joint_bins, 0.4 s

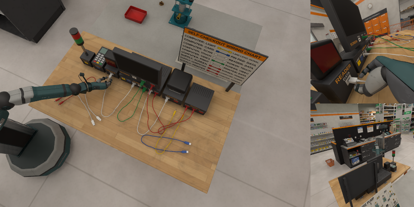R joints -50 71 48 -6 72, 595 694 891, -2 87 -49, 100 1 -2, 11, tips 14 28 124, 15 65 125, 6 44 69. Torso joints 570. Base. Camera 1163 276 2088, -15 31 -94, 90 44 0

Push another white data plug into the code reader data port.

127 132 120 132 128 33 129 127 128 128 129 128 128 128 131 128 128 128 128
